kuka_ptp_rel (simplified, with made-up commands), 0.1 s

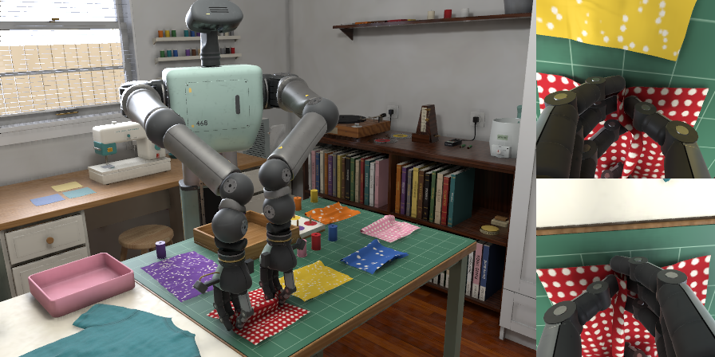R joints 87 -4 -133 37 -60 32 -66, 673 -93 19, -3 0 -100, -90 -44 2, 0, tips 0 -14 145, 23 -5 144, 0 3 147, -23 -4 144. L joints 86 3 -113 57 -67 9 -6, 614 31 19, 0 -3 -100, 89 45 -2, 0, tips 0 6 145, 23 -10 145, 0 -10 147, -23 5 144. Torso joints 755. Base. Camera 1639 -284 624, -92 27 -27, 29 96 -4

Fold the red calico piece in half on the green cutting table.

R: PTP_REL {A1 0.49, A2 0.46, A3 0.47, A4 1.07, A5 -0.14, A6 -0.40, A7 -0.01}
R: SET_thumb({thumb_x 0.0, thumb_y -1.1, thumb_z 0.5})
L: PTP_REL {A1 0.28, A2 0.37, A3 0.33, A4 0.62, A5 -0.10, A6 -0.25, A7 0.38}
L: SET_ring({ring_x 0.0, ring_y -1.8, ring_z 0.3})
